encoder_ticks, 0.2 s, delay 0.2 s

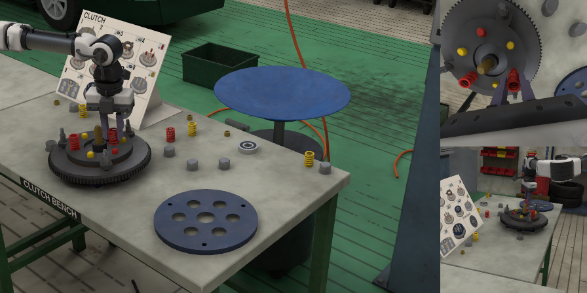R joints -83 85 98 130 -81 -87 -99, 585 104 123, 0 -1 -100, 77 -63 0, 25. Torso joints 666. Base. Camera 35 -1144 820, 51 72 -48, 82 -57 1
1109,3015,3165,3530,1123,1061,922,25,666,0,0,2048

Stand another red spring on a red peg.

1108,3013,3171,3530,1129,1063,923,16,666,0,0,2048
